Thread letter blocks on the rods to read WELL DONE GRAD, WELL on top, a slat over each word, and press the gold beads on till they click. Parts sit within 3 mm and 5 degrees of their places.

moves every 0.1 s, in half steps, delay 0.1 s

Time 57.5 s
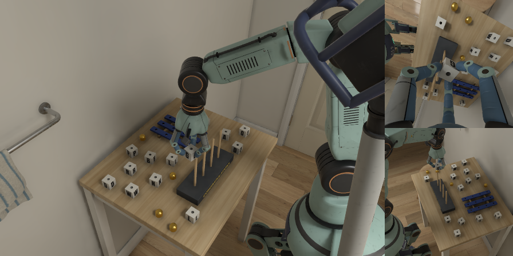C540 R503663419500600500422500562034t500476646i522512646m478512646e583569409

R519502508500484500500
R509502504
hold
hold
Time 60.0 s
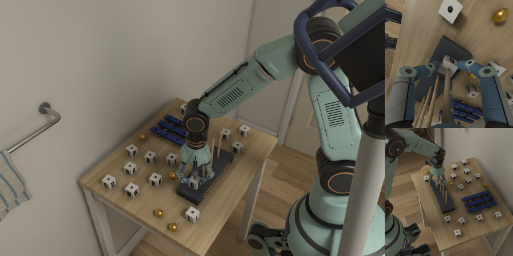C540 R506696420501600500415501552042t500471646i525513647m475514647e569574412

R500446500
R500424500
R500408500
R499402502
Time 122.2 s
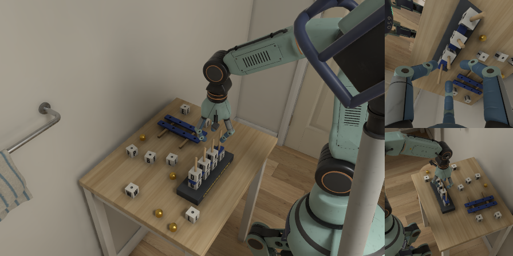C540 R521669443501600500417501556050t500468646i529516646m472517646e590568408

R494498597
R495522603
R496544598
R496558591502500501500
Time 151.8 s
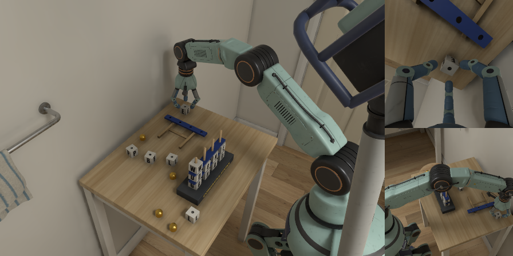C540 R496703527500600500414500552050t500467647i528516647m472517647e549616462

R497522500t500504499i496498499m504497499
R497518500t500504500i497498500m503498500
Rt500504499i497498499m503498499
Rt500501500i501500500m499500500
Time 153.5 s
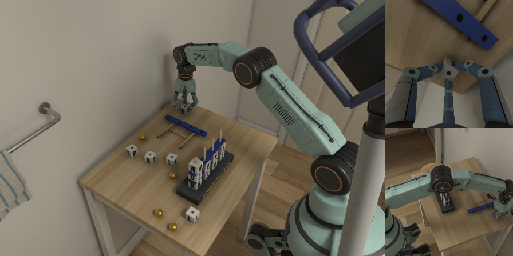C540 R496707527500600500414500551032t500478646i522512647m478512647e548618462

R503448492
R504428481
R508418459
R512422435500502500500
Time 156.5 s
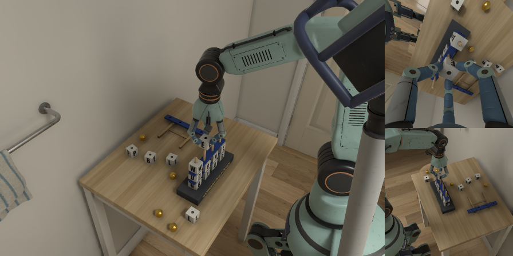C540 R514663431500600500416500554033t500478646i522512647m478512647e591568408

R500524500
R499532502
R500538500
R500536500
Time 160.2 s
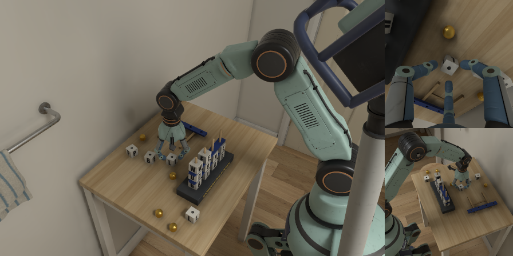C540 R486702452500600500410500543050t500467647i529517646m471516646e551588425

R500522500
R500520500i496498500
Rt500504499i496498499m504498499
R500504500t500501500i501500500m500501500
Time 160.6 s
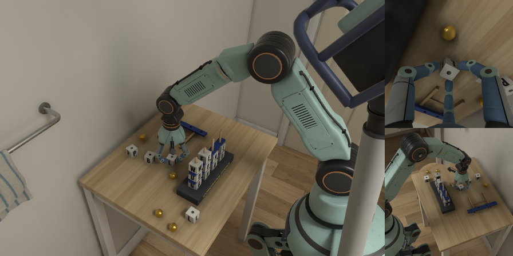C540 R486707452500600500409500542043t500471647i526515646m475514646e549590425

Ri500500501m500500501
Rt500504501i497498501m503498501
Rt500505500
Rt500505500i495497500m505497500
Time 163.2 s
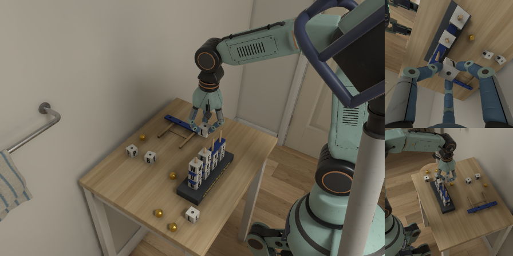C540 R513662444499600500415499552033t500477646i522513647m478512647e589568409

R521502495
R508502499
hold
hold
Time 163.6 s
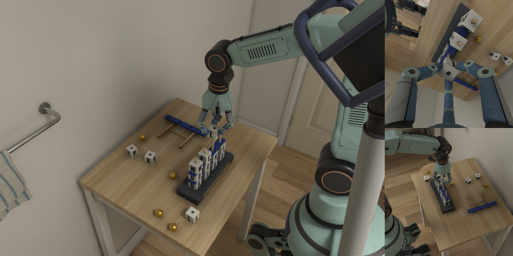C540 R521663442500600500416500554033t500477646i522513647m478512647e593567406

hold
R500508500
R500516500502500501500
R500522500
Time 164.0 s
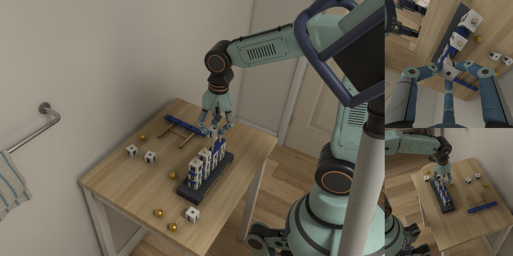C540 R521663442500600500416500554033t500477646i522513647m478512647e593567407

R500526500
R500538500
R500548500
R500542500
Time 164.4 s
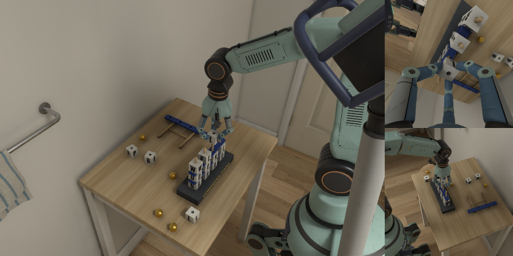C540 R521670442500600501416499554033t500477646i522513647m478512647e591568408

R500528500t500501500i497499499m503499499
R500516500i499500500m501499500
R500508500t500499500i501501500m499501500
Rt500497500i503502500m497502500
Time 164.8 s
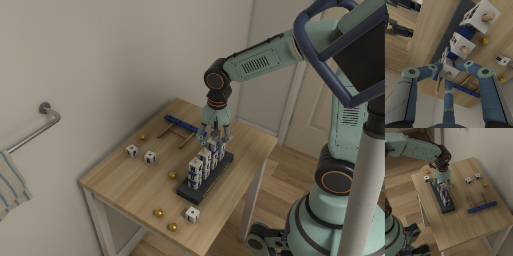C540 R521676442500600501416499554034t500477647i523513647m478512647e588568409

Rt500496500i503502500m497502500
hold
Rt500497500i501500500
R500498500t500494500i503502500m497502500
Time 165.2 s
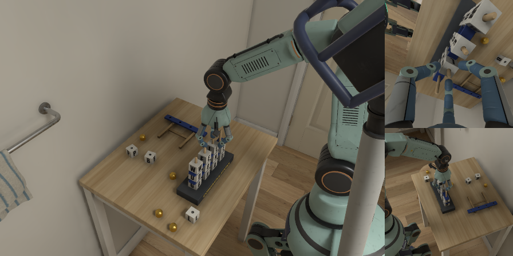C540 R521677442500600501416499554041t500473647i526515647m475514647e588568409

R500488500
R500476497
R497464493
R495456484
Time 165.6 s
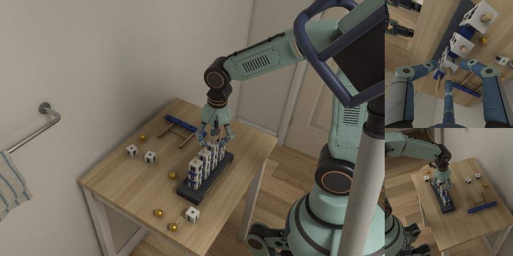C540 R521674442500600501416499554049t500467647i528516647m472516647e589568409

R487464456500502503500
R478476428502502504500
R471488407502502504500
R466494397
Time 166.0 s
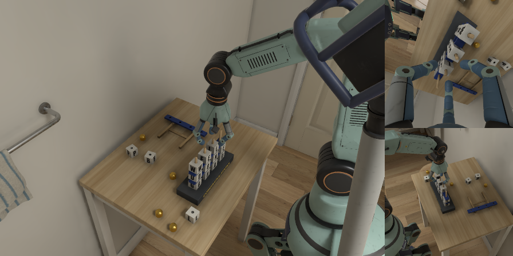C540 R518667433498600502416497554050t500467647i529516647m472516647e594567407

R466500394500502503500
R467508395502502504500
R468526401501502506500
R470546409499502504500
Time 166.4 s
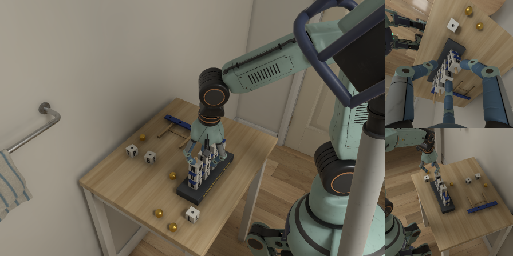C540 R511667410496600504417494556050t500467647i529516647m472516647e592567409

R476572428499502504500
R483592448501502506500
R491602471501502506500
R497604488502502504500
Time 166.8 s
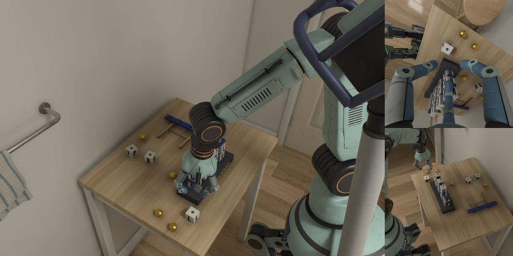C540 R506681395493600506418491557050t500467647i529516647m472516647e581570407

R498588499500502503500
R500568500500502503500
R502542501500500503500
R500524500
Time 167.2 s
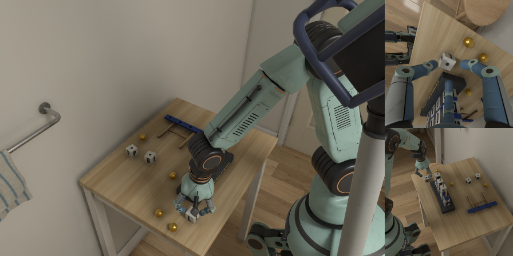C540 R505699393491599507419489558050t500467647i529516647m472516647e569574405

R500510500
hold
hold
R500510503
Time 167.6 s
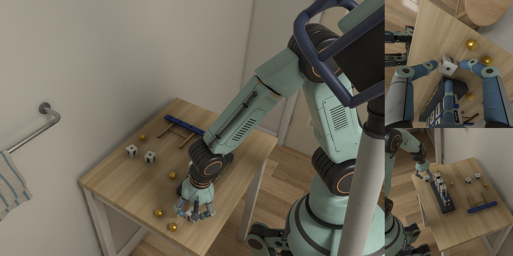C540 R505703393490599507419488558050t500467647i529516647m472516647e567575404

R502522504t500504500i496498499m504498499
R500524503t500504499i494497498m506497498
R500518500t500504500i497498500m503499500
R500510500t500503499i496498499m504498499
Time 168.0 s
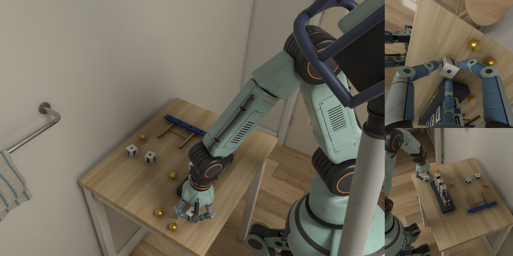C540 R506706394490599507419488558044t500470647i526515646m474515646e564576404

Rt500499500i501500500m499500500
Rt500500501i501500500m499500500
Rt500503501i497498501m503498501
hold
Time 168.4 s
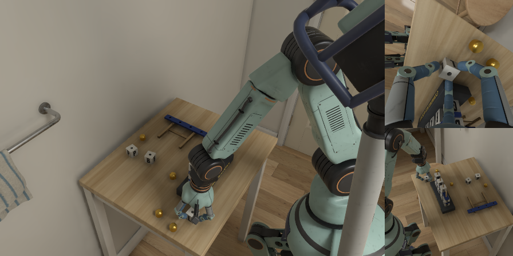C540 R506707394490599507419488558041t500471646i525514646m476514646e563576404

Rt500506500i496498500m504498500
Rt500502499
Rt500503499i495498498m505498498
hold
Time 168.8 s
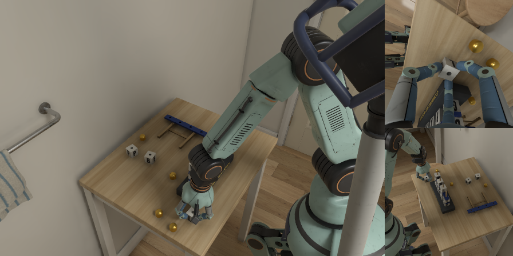C540 R506707394490599507419488558034t500476646i523512647m478512647e563576404

Ri496498498
hold
hold
R500488500
R500472500m504499498
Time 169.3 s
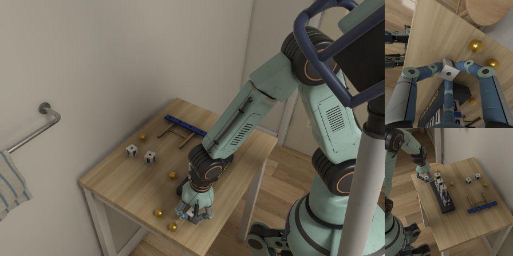C540 R506707394490599507419488558034t500476646i523512646m478512647e563576404

R502444501
R502420504i496499499
R505400511
R507392517500498500500
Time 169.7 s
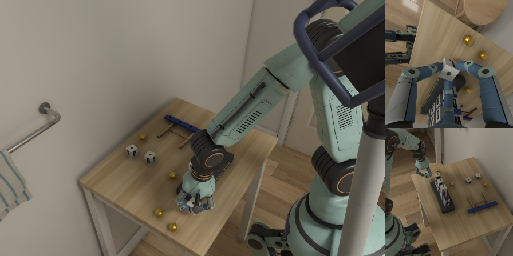C540 R506693394490599507419488558034t500476646i523512646m478512646e572573405

R512394528
R518400543500498500500
R523416564
R531434579501498498500i495499498
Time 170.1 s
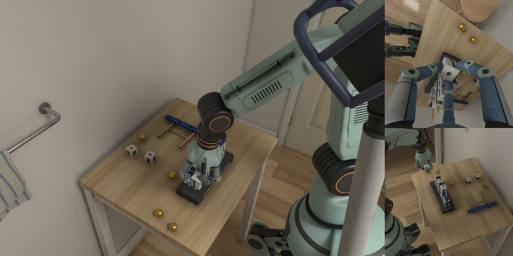C540 R509671402489599506418487556034t500477646i523512647m478512646e589568409

R535456592
R538474601501498498500
R540486605i496499499
R540492608503498500500
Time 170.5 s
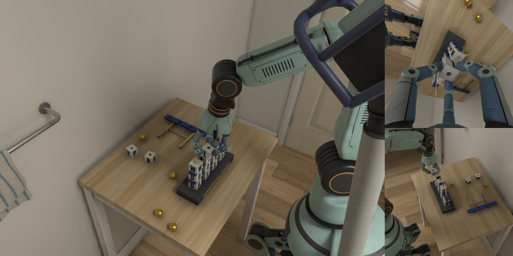C540 R516662422489599506417488555034t500477646i522512646m478512646e602566407

R539498607
R538502604t500501499
R533508588501498498500
R527510569
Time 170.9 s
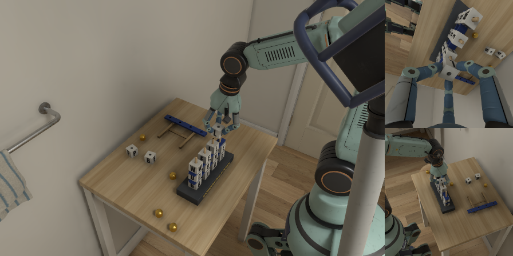C540 R525662444489599506417488554034t500477646i523512646m478512646e603566402

R516510543
R508508526
hold
R502502504
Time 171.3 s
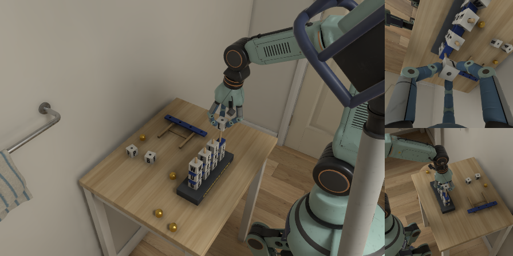C540 R528663452489599506416488554034t500476646i523512646m478512646e599566401

hold
R500500500
hold
R500508500500498500500
R499518502500496500500
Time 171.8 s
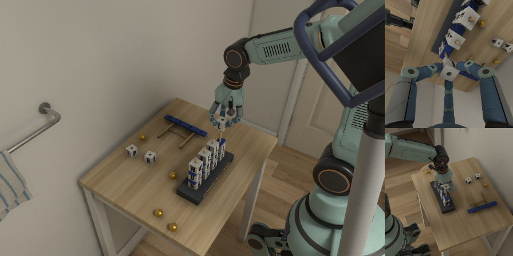C540 R528663452490599506416488554034t500476646i523512646m478512646e599566401

R499522502
R500524500
R500532500
R500538500m503499499
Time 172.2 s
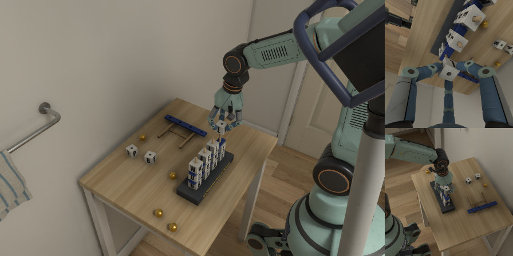C540 R528668453490599506416488552034t500476646i523512646m478512646e597567403

R500536500
R500532500
R500524500
R500516500
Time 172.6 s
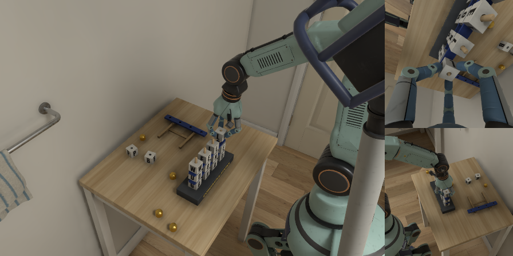C540 R528676453490599506416488552034t500476646i523512646m478512646e594567405

R500508500t500501500i499500500m501500500
R500504500t500499500i501501500m499501500
Rt500497500i503502500m497502500
R500500500498500499500i502501500m498501500
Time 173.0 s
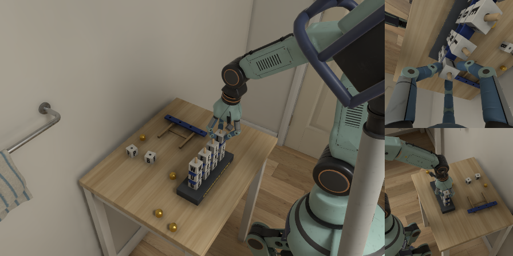C540 R528678453490599506416488552036t500476646i524513647m477513646e593567406

hold
Rt500498500
R500498500t500498500m500501500
R500488500i500501500
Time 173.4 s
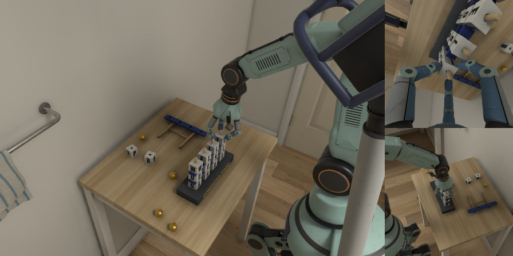C540 R528678453490599505416489552040t500473646i525514647m475514646e592567406

R500476500t500496500i503502500m497502500
R499460502500494500500
R495448506500486500500t500497501
R486458522498476499500
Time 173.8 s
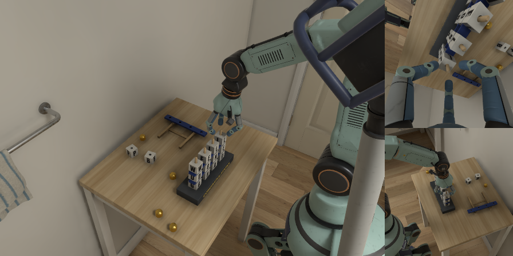C540 R527671453490599505414488550046t500469646i527515647m473515646e595567405

R475474538500468497500
R468492548500466497500
R468504548500464497500
R469516547500464497500
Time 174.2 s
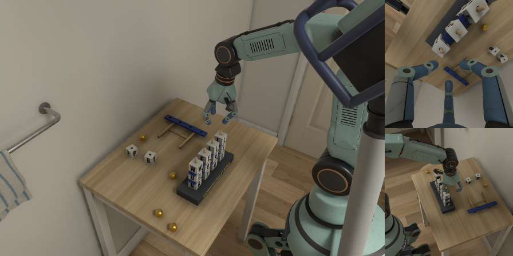C540 R522667461491600502405491528048t500468647i528516647m473516646e590568408

R471524543501466498500
R472530542501466498500
R473534540501466498500
R473536537501464498500
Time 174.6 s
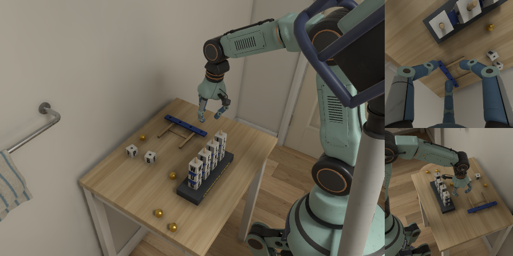C540 R516672470492600499400492503048t500468647i528516647m473516646e580571417

R473538537501464498500
R476538537502466497500
R476540537502466497500
R477542535501464498500
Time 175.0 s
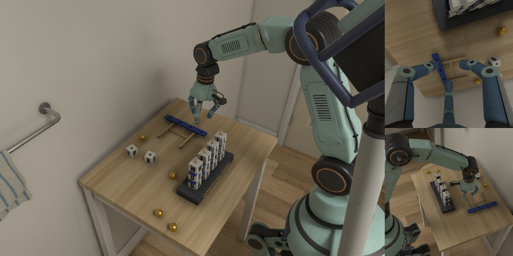C540 R510680478495600498403495476048t500468647i528516647m473516646e571576425

R477542535501466498500
R478540534503466500500
R475542534503464500500
R475542534504464498500
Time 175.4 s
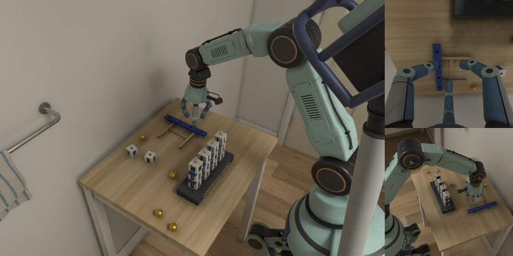C540 R505689486497600498413496451048t500468647i528516647m473516646e563583433

R475542534502466497500
R475540534501466498500
R478540534503466500500
R479538532503466500500
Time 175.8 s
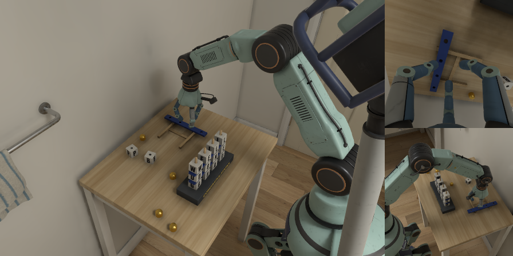C540 R500698493499600498428498430048t500468647i528516647m473516646e556591441

R480534528503470500500
R485524521503480500500
R491514513503488500500
R496506505502494501500
